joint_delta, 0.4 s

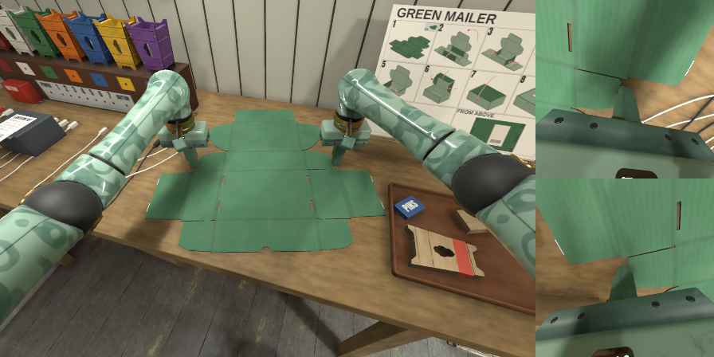R joints 78 18 -63 55 100 -115 69, 625 -191 12, 0 -1 -100, -1 100 -1, 0. L joints 68 14 -39 58 88 -130 71, 620 203 12, 0 0 -100, -1 100 0, 0. Torso joints 295. Base. Head 0 49. Camera 161 -1 467, 66 0 -75, 0 -100 0

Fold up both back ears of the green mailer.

R508495500515518485526500 L508506501512526468525501 B500500501
